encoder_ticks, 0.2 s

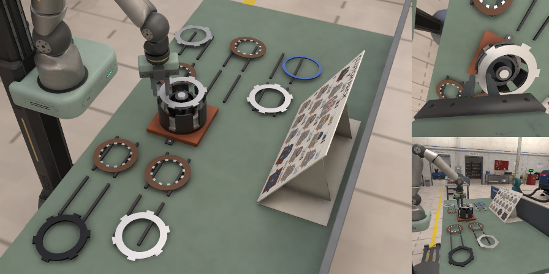R joints -5 9 -10 126 2 46 55, 418 -26 134, 0 0 -100, 87 49 0, 25. Torso joints 520. Base. Camera 1011 -1057 1178, -28 63 -73, 92 39 -1
1990,2146,1938,3476,2069,2571,2675,25,520,0,0,2048

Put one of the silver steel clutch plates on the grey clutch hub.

1993,2146,1936,3478,2069,2568,2671,17,520,0,0,2048
